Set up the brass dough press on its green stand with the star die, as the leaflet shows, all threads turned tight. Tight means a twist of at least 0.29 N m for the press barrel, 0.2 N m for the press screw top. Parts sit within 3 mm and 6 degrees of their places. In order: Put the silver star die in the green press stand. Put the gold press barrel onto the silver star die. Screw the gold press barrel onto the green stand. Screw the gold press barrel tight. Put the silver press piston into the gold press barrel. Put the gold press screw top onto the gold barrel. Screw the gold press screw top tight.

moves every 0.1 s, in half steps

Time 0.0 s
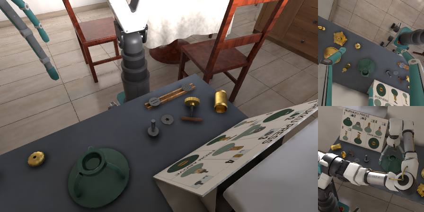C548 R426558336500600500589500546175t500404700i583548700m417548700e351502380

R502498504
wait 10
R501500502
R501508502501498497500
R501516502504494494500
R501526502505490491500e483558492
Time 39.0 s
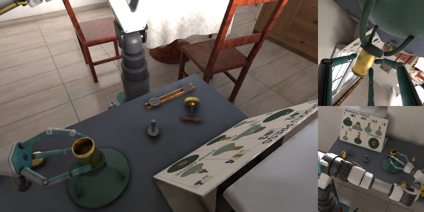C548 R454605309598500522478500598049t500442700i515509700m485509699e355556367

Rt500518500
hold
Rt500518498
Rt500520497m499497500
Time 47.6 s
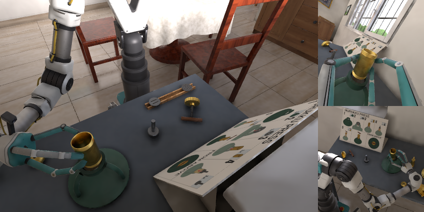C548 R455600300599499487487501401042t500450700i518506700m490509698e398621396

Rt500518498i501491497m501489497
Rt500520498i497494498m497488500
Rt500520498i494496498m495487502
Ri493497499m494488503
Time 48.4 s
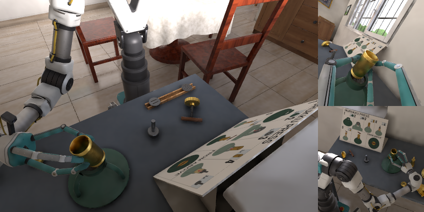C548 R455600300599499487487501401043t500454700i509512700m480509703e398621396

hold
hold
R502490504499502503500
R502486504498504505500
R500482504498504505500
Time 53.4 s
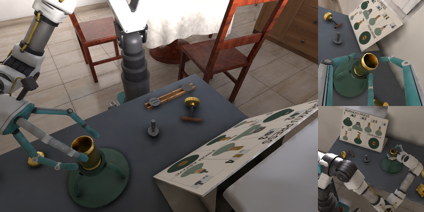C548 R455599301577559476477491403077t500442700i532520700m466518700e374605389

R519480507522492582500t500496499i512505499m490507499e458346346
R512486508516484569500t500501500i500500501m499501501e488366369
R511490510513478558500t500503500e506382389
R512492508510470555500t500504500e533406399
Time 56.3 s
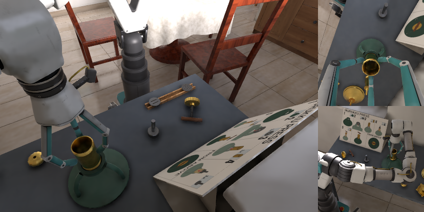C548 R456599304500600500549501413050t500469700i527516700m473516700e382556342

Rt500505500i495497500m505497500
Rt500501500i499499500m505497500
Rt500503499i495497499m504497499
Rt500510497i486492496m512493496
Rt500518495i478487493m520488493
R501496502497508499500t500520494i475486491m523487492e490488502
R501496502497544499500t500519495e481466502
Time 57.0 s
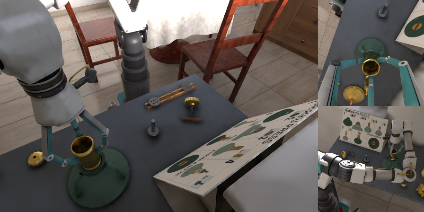C548 R456599304500600500548500412044t500472699i525514700m476514699e382556342

R501496502499586498500e479454503
R501496502500616500500t500518495
R501496502500630500500
R501496502500632500500
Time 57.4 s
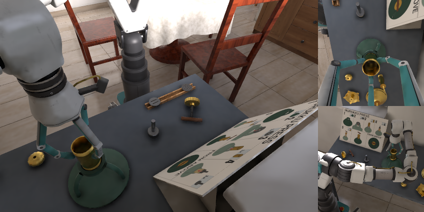C548 R456599304500600500500500400044t500472699i525514700m476514699e380550342

R501496502499632498500
R501496502499630498500e495498502
R501496502500630500500e492484502
R501496502500630500500
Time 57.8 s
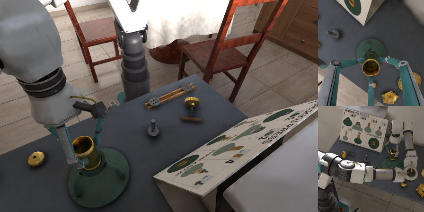C548 R456599304500600500422500438044t500472699i525514700m476514699e379550342

R501496502500632500500
R501496502500632500500
R501496502500632500500
R501496502500632500500
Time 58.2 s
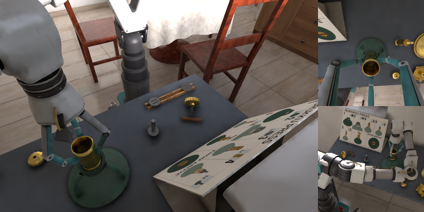C548 R456599304500600500401500513044t500472699i525514700m476514699e379550342

R501496502498630501500
R501496502498630501500
R501496502500630500500
R501496502500632500500
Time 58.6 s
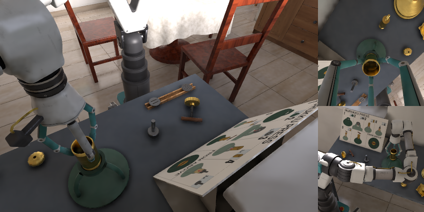C548 R456599304500600500440500580044t500473699i525514700m476515699e380551342

R501496502500632500500e494490501
R501496502500632500500
R499496503500630500500t500517496i476487492m523485492e492486502
R499496503500630500500
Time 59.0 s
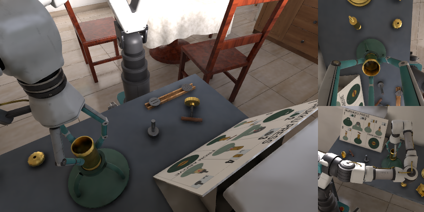C548 R456599304500600500516500599044t500473699i525514700m476515699e379550342

R501496502500630500500
R501496502500632500500
R501496502500632500500
R502496504500632500500
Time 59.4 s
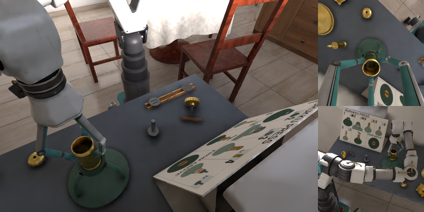C548 R456599304500600500582500558044t500473699i525514700m476515699e379550342

R502496504500630500500
R501496502500630500500
R501496502500624500500
R501496502500588500500
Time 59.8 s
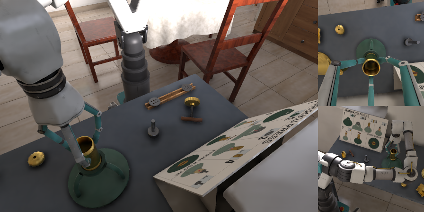C548 R456599304500600500599500483044t500472699i525514700m476515699e379551342

hold
Ri475488492m522486492
hold
hold
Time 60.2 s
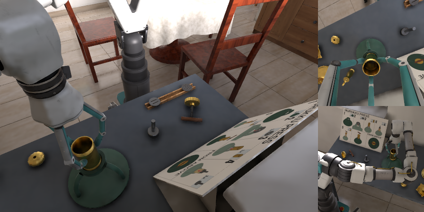C548 R456599304500600500593500464045t500471699i526515700m476515699e380552342

Rt500513497i481491494m517489495
Rt500504499i493497498m506496498
Rt500499500i501500500m499500500
Rt500499500i501501500m499501500
Rt500498500i501501500m498501500
Rt500498500i501501500m498501500
Rt500496500i503502500m497502500
Rt500498500
Rm498501500
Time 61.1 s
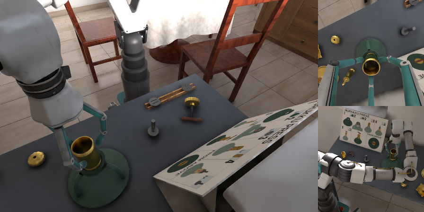C548 R456599304500600500593500464055t500467699i530517700m472517699e380552342

Rt500499500m498500500
R502498504498494501500
R502498504498456501500
R502496504500414500500
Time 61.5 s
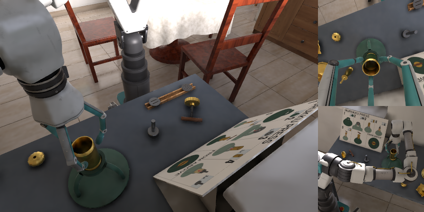C548 R456599304500600500596500472056t500466699i531517700m470517699e380552342

R501496502500384500500
R501496502500374500500i499500500e495488502
R500498504500372500500
R500498504498370501500
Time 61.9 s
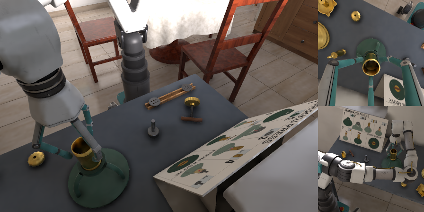C548 R456599304500600500590500543056t500466699i530517700m470517699e379550342

R502498504498370501500
R501498502498370501500
R501496502500370500500
R501496502500370500500
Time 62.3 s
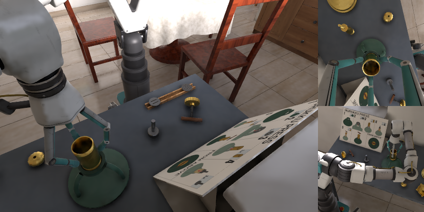C548 R456599304500600500523500597056t500466699i530517700m470517699e379549342

R501496502500370500500
R502498504498370501500
R500498504498370501500
R500498504498370501500
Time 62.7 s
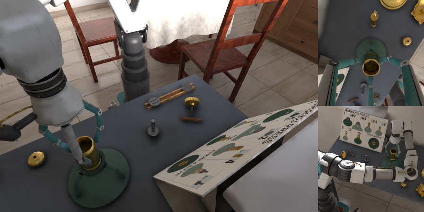C548 R456599304500600500455500590056t500466699i530517700m470517699e379549342

R501496502500370500500
R501496502500370500500
R501496502500370500500
R501498502500370500500
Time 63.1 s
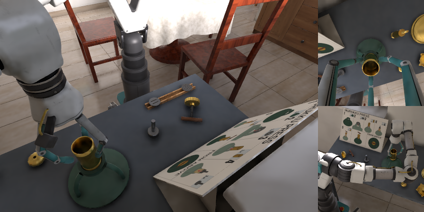C548 R456599304500600500405500531056t500466699i530517700m470517699e379548342

R502498504500368500500
R502498504500368500500e494488501
R502496504498370501500
R501496502498370501500
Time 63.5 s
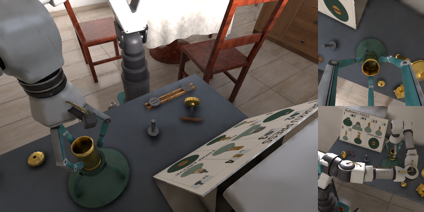C548 R456599304500600500412500453056t500466699i530517700m470517699e378547342

R501496502500370500500
R501498502500370500500
R501498502500370500500
R502498504500378500500
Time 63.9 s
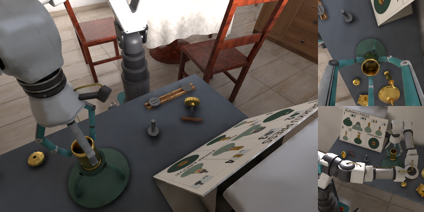C548 R456599304500600500471500404056t500466699i530517700m470517699e378546342

R502496504500414500500
R502496504500456500500
hold
hold
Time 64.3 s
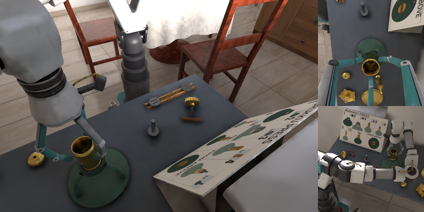C548 R456599304500600500509500400056t500466699i530517700m470517699e378546342

hold
R501498502t500502501i497498500m502499500
Rt500504501i495497500m504498500
Rt500504500m504498500
Rt500506500i495497500m504498500
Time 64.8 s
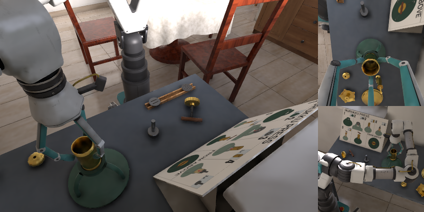C548 R456599304500600500509500400049t500469700i526515700m473515699e378546342

Rt500501500i499500500m504498500
Rt500501500i498499500m501499500
Rt500508498i490494497m509494498
Rt500516496i481489494m517490495
R500498504500506500500t500520494i476486491m523487492
R499496503500544500500
R501496502500586500500t500518495
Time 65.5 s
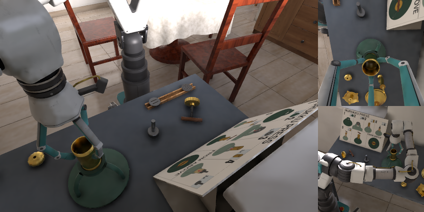C548 R456599304500600500501500400044t500472699i525514699m476515699e378546342

R501496502500616500500i476487492m521486492
R501496502500626500500
R501496502500628500500
R501496502500630500500
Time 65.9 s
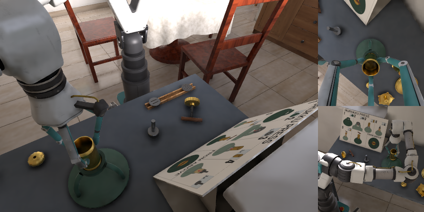C548 R456599304500600500435500424044t500471699i524513699m476514699e378547342

R501496502500630500500
R501496502500630500500
R501496502500630500500
R501496502500630500500e498496501
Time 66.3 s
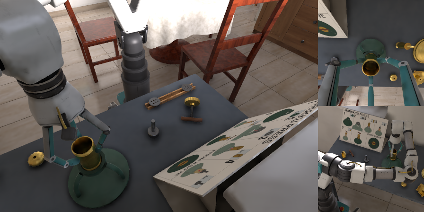C548 R456599304500600500400500503044t500472699i524514699m475514699e379548342

R501496502500630500500
R501496502500630500500
R501496502500630500500
R501496502500630500500m523487492
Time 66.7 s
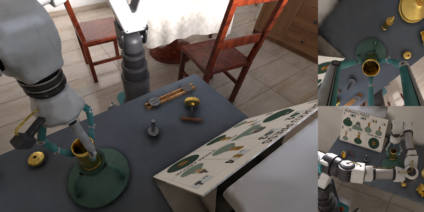C548 R456599304500600500432500573044t500472699i524514699m475514699e378548342

R501496502500630500500
R501496502498630501500
R501496502498630501500
R501496502500628500500
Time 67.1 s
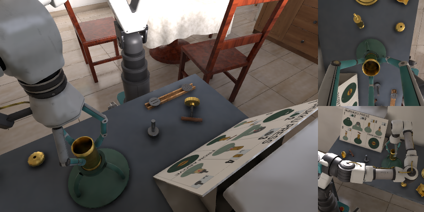C548 R456599304500600500505500600044t500472699i524514699m475515699e379549342

R501496502500628500500
R501496502500630500500
R501496502500630500500
R501496502500630500500t500516496i475488492m522485492
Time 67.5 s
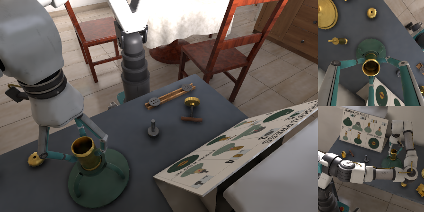C548 R456599304500600500574500567044t500472699i525514699m476515699e379550342

R501496502498630501500
R501496502498630501500
R501496502498630501500e497502503
R501496502500622500500
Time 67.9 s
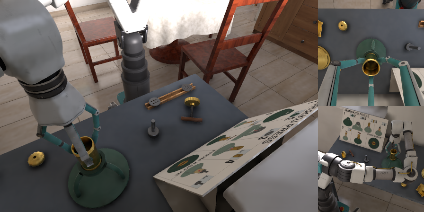C548 R456599304500600500600500495044t500472699i525514699m476515699e380551342

R501496502500586500500
R501496502500544500500
hold
hold
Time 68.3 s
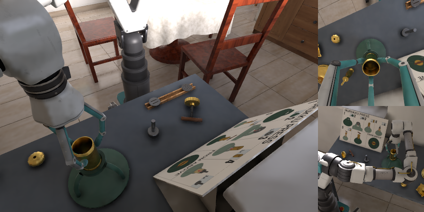C548 R456599304500600500594500467044t500472699i524514699m476514699e380551342

hold
Rt500512497i481491495m517490495
Rt500504499i494497499m506497499
Rt500499500i501500500m499500500
Rt500499500i501501500m499500500
Rt500499500i501501500m498501500
Rt500498500i501501500m498501500
Rt500496500i502502500m497502500
Rt500497500m498501500
Ri502501500
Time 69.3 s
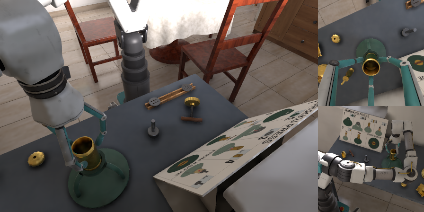C548 R456599304500600500594500467054t500466699i529517700m471517699e380551342

Rm499500500
R502498504500494500500
R502498504500456500500t500499500
R501498502500414500500
R501496502500384500500
